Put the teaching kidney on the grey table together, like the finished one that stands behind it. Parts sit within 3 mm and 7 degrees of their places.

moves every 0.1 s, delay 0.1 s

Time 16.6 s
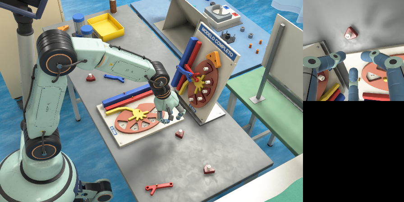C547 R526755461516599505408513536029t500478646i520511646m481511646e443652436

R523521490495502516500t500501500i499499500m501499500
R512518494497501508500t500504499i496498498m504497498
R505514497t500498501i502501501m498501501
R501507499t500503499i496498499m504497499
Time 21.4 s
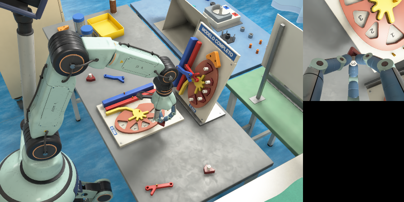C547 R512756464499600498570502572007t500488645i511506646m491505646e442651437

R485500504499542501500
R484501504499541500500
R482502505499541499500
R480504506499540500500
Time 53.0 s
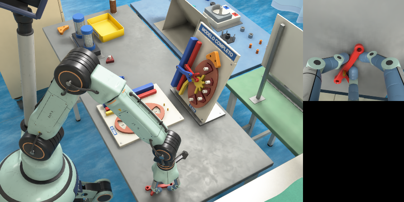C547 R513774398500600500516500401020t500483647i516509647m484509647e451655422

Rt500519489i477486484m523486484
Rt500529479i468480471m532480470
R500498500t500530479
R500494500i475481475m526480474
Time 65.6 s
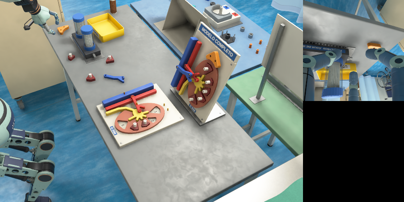C547 R377750613521592532462477590050t500467647i529517647m471517647e341649524

R501517534489465494500
R502517533492464493500
R502517532491466495500
R502517532487470500500
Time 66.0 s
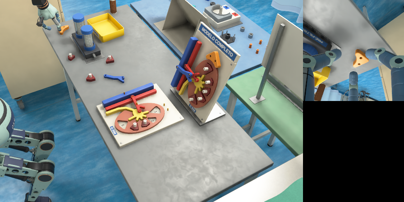C547 R378757626514596525425494566050t500467647i529517647m471517647e346654538

R502516532484474504500
R502514529485482506500
R501512524488490505500
R500510518493495503500
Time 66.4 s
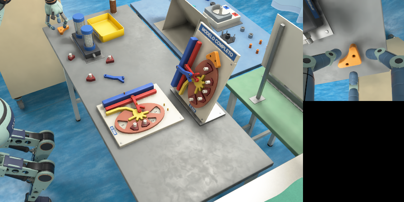C547 R378765640502600504405501532050t500467647i529517647m471517647e352671563

R500507512
R501503506
hold
R500500500
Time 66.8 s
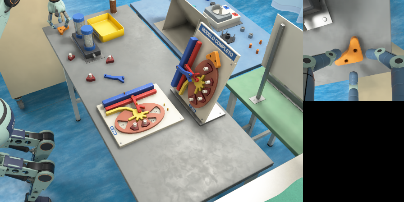C547 R379767644500600500404500529050t500467647i529517647m471517647e352675567

hold
hold
R500503499500499500500
R500507499
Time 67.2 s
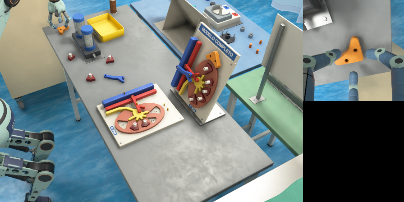C547 R378767644500600500404500529050t500467647i529517647m471517647e352675566

R500511499
R500513500
R500511500500499500500
R500507500t500507500i495497500m506497500
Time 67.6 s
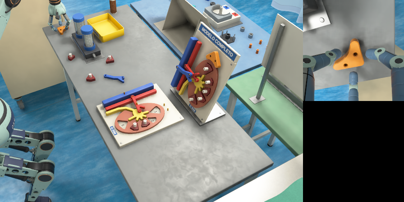C547 R378772644500600500404500528050t500467647i529517647m471517647e353676568

Rt500505500i497498500m503498500
Rt500506498i493496498m507496498
Rt500505500i496498500m504497500
Rt500505500i496498500m504497500
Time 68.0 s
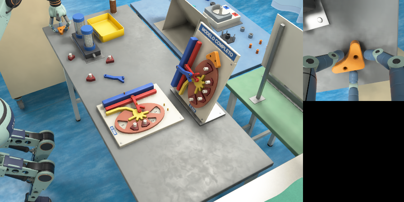C547 R378773644500600500404500527041t500472647i525514646m475514647e353677568

Rm503498501
Rt500499500i499499500m500501500
R499501500t500506498i493496498m508496497
Rt500512495i486492494m515491493
Rt500517493i481489491m519488490
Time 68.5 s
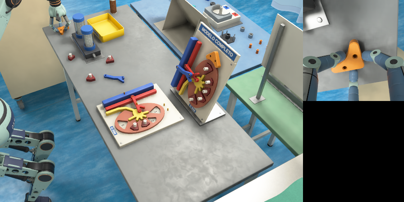C547 R378773644500600500404500527033t500476647i522512646m479513647e353677568

R500500500
R500497500i483490491
R500494500
R500491500
R500488500
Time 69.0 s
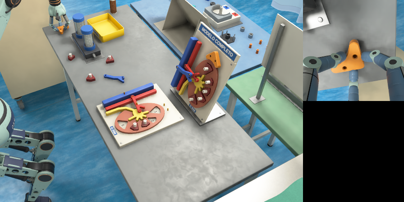C547 R378771644500600500404500527031t500477646i520512646m480512646e352676567

R500489500
R501491500
hold
R500499500
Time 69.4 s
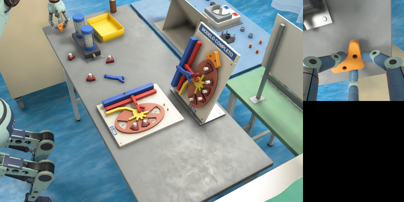C547 R378767644500600500404500527031t500477646i520512646m480512646e352675566

hold
hold
R499495498500501500500
R499488496
R498479489500503500500
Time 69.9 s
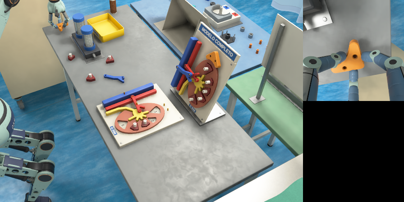C547 R378766643500600500404500528031t500477646i520512646m480512646e352674565

R499471481500506501500
R502467469500509501500i484489491m517488490
R507466458500513500500
R511470451500517500500
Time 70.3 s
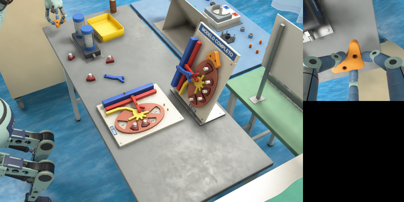C547 R378753633500600500408500539031t500477646i520512646m480512646e350663552

R515475448499519500500
R519480446499521500500
R523484447499522501500
R527487448498523501500t500515493m516488491
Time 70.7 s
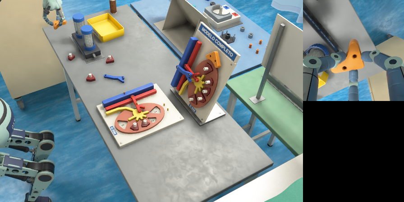C547 R384744613500600501420500561031t500477646i521512646m480512646e348655537

R530491450498523500500
R534495452499523500500
R537497454499522500500
R540499456499522500500
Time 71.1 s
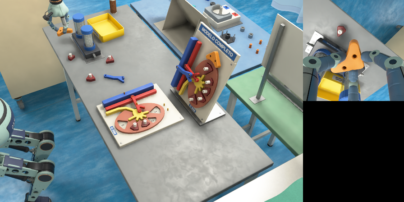C547 R399739588499600501450499586031t500476646i520512646m480511646e347650523

R543502458499521500500
R546506461499518499500
R548509465498516499500
R550513468499513499500
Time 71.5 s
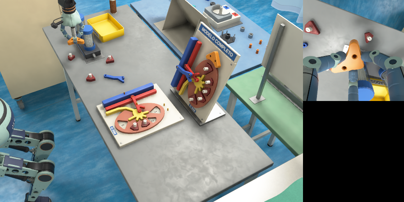C547 R415740572499600501474499597031t500476646i520512646m480511646e350651521

R550516473499510499500
R543519481499506499500
R534520488
R521516495i485489492m516488491
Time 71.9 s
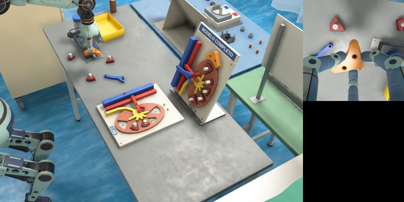C547 R435747560499600500490500599031t500476646i520512646m480511646e362657523

R511512499
R504506500
R501503500
hold
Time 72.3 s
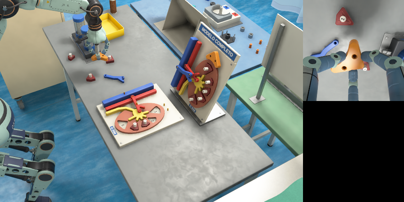C547 R441752559500600499490501599031t500476646i520511646m480511646e367660525

hold
B501499500
B508497500
B521492500
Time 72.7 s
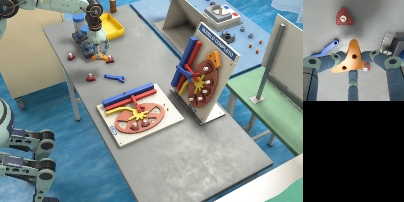C547 R442752558500600499490501599031t500476646i520511646m480511646e368660524

B535487500
B546483500
B552481500
B551481500
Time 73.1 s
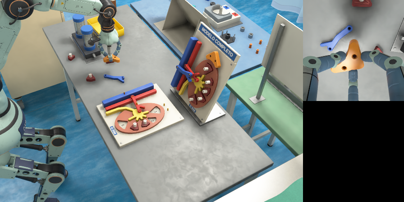C547 R462752555500600499490501599031t500476646i520511646m480511646e387660521

B546483500
R499499500 B536487500
B523492500
B508497500
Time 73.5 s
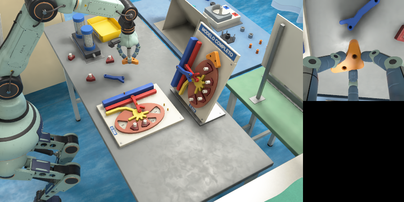C547 R480753552499600499490501599031t500476646i520511646m480511646e405660518

Ri486488492m515487491
hold
hold
hold
